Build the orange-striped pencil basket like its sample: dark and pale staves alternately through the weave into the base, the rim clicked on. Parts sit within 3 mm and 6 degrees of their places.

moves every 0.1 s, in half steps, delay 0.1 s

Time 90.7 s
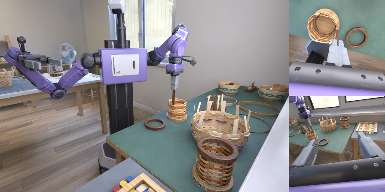C518 R397520422593513467467500406094e351572499 L537558447500600500438500422002e557483526

L501576498
L500558500
L500544500
L500532500
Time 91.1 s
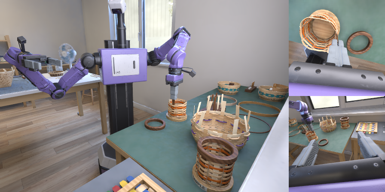C518 R397520422593513467467500406094e351572499 L537570447500600500438500422002e558487523

L500528500
L500518500
hold
hold
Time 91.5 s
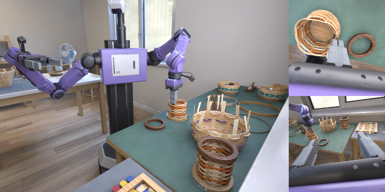C518 R397520422593513467467500406094e351572499 L537574447500600500438500421002e558488522

hold
L500500500500498500516
hold
hold
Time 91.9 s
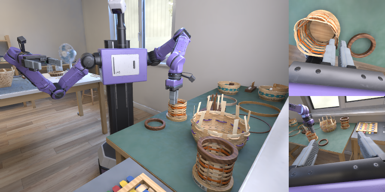C518 R397520422593513467467500406094e351572499 L537574447500600500439500421018e558488522

hold
L500492500
L502480501
L506462502
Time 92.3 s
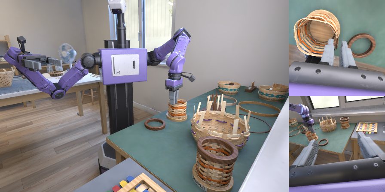C518 R397520422593513467467500406094e351572499 L537573447500600500439500421018e558487522

L514444508499496502500
L527444513499486502500
L545460522500472500500
L558482527502460501500e521488534
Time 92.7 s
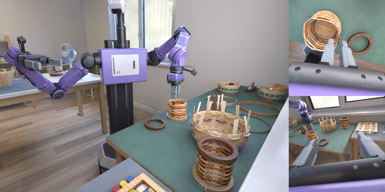C518 R397520422593513467467500406094e351572499 L540565449500600499444499417018e559484527

L567496531502452501500e523494535
L569502532500450500500e523494535
L572504531500450500500e519494533
L569504532500450500500e517494533
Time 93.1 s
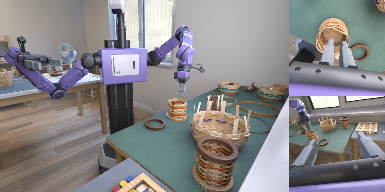C518 R397520422593513467467500406094e351573499 L552565454500600499468499405018e563483533

L569504532500450500500e516494530
L569504532501450498500e514494529
L570502530501452498500
L569504532501452498500
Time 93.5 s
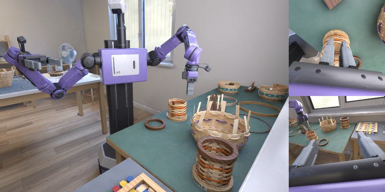C518 R397520422593513467467499406094e350572499 L561565458500600499492499400018e565482537

L569502532500452500500
L569504532500450500500
L570502530500450500500
L570504530500450500500
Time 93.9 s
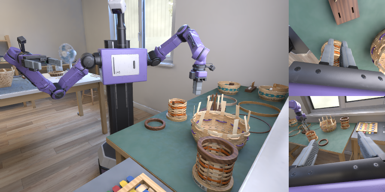C518 R397520422593513467467499406094e351572499 L574566463500600499523499403018e567481542

L569504532500450500500
L569504532500452500500
L569504532501452498500
L564502528501456498500
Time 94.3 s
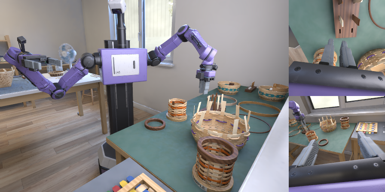C518 R397520422593513467467500406094e351572499 L585567468500600499549499413018e568481545

L551502523500462500500
L535500516500474500500
L520500510
hold
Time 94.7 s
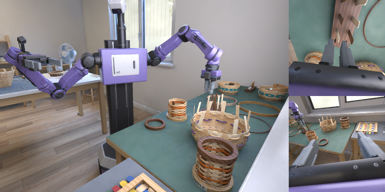C518 R397520422593513467467499406094e351572499 L592567472500600499564499423018e569481546

hold
hold
L500514500502500501500e506510496
L500528500
L500540500
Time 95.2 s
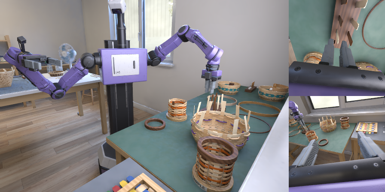C518 R397520422593513467467499406094e351573499 L593568472500600500564500423018e570482546

L499540497
L498530499
hold
hold
